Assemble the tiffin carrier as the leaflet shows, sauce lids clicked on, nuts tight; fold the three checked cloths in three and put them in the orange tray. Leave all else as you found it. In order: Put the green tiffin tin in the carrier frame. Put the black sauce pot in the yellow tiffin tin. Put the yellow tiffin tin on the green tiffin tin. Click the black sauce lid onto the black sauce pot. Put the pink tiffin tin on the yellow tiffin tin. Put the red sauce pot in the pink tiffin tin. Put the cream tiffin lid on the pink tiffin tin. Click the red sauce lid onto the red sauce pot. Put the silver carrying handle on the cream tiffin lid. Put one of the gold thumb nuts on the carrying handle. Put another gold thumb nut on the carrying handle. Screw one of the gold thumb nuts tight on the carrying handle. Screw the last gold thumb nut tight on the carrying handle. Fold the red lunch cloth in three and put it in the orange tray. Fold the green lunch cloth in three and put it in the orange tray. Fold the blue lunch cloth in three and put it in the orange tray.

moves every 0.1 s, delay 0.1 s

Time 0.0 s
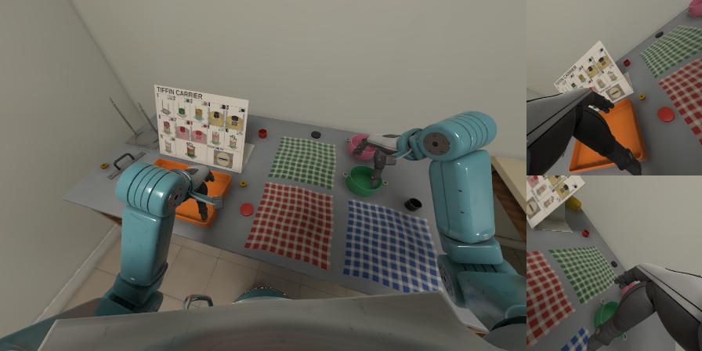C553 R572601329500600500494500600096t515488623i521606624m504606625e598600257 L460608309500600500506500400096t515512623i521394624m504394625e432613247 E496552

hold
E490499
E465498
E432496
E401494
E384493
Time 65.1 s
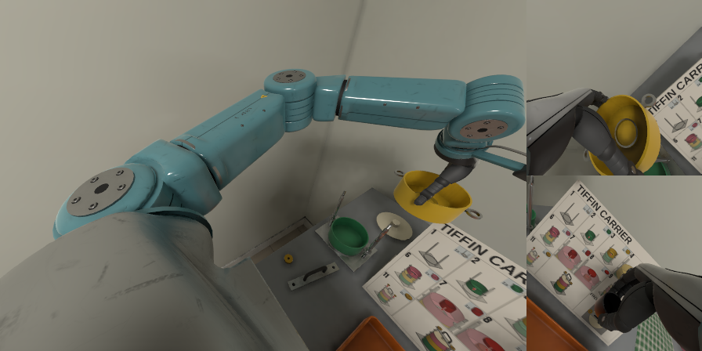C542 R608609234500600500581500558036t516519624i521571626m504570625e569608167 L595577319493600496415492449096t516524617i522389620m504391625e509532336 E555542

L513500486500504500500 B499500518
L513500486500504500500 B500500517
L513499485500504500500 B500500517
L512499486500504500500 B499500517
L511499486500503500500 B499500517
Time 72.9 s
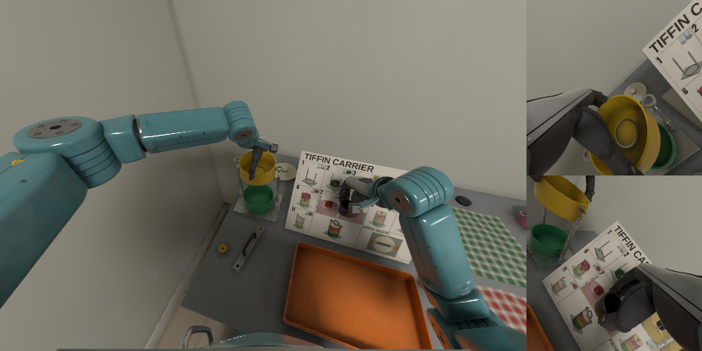C546 R559605325500600500500500600036t515519624i521571625m504570625e591603255 L495599362497600493472493404096t516524617i521390620m504391625e425542307 E500546

L500506499
L500505499
L500505500
L500505500
L500506500
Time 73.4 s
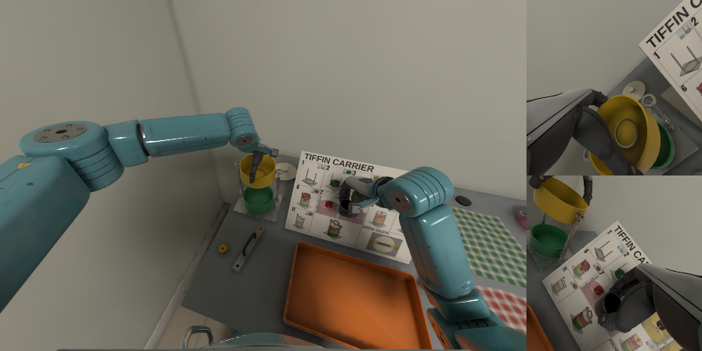C546 R559605325500600500500500600036t515519624i521571625m504570625e591603255 L495603362497600493473493404096t516524617i521390620m504391625e426545306 E500546

L500505500
L500505500
L500506500
L500506500
L500505500
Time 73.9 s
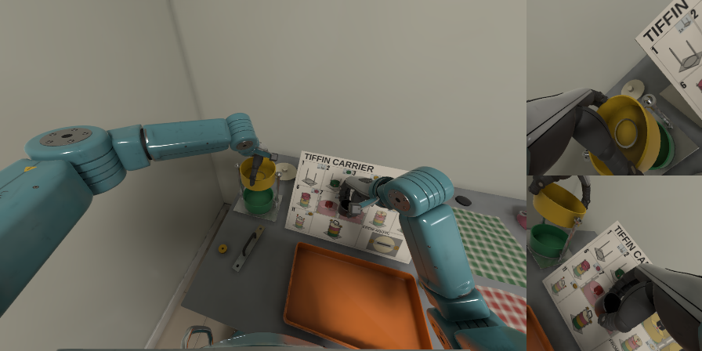C546 R559605325500600500500500600036t515519624i521571625m504570625e591603255 L495606362497600493473493404096t516524617i521390620m504391625e426546306 E500546

L500505500
L500505500
L500506500
L500506500e501500500
L500506500e501499500
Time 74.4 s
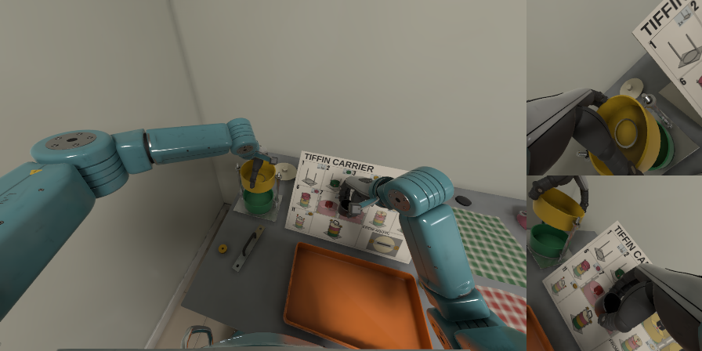C546 R559605325500600500500500600036t515519624i521571625m504570625e591603255 L495609362497600493473493404096t516524617i521390620m504391625e426548306 E500546

L500505500
L500505500
L500505500
L500504500
L500503500t498483505
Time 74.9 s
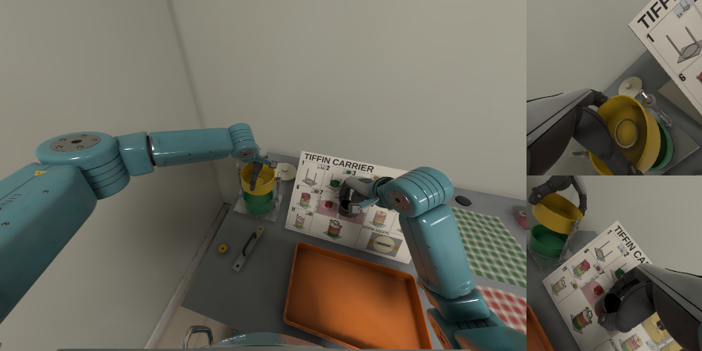C546 R559605325500600500500500600036t515519624i521571625m504570625e591603255 L495612362497600493473493404096t516524617i521390620m504391625e427549306 E500546

hold
hold
hold
L500503500
L500506500
L500511500
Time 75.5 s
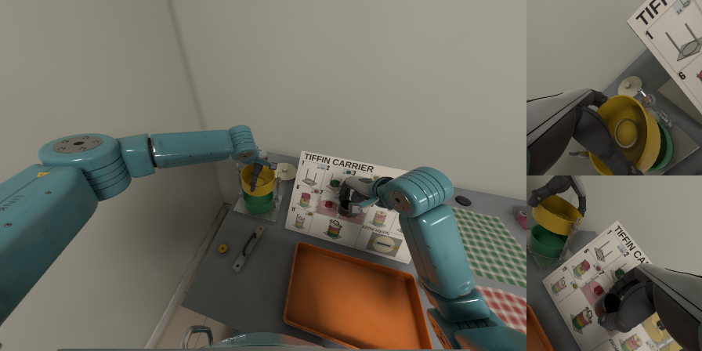C546 R561603325500600500500500600036t515519624i521571625m504570625e592602255 L497612363497600493473493404096t516524617i521390620m504391625e429548307 E500546

L500514500
L500516499
L500516500
L500516500
L500515500
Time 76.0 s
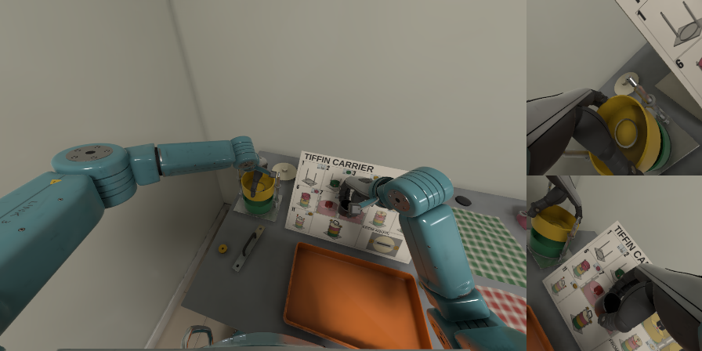C546 R561603325500600500500500600036t515519624i521571625m504570625e592602255 L497621363497600493473493404096t516524617i521390620m504391625e430553306 E500546

Rt500517497 L500512500
L500509500
L500504500501500500500
hold
hold
